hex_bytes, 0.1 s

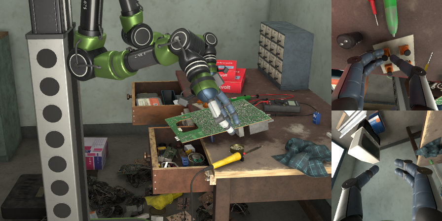R 161 412 1023, 55 82 -13, 22 0 98, 34, tips 0 -26 145, 12 25 146, -12 25 146. L 189 600 1831, 0 100 0, 15 0 -99, 12, tips 0 15 145, 12 -15 146, -12 -14 146. Base. Camera 637, 0 34 94, 100 1 0

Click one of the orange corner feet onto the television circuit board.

800800800800800800BB0800800800800800800800800800800800800800800800F578007EB800800813800800813800800800800
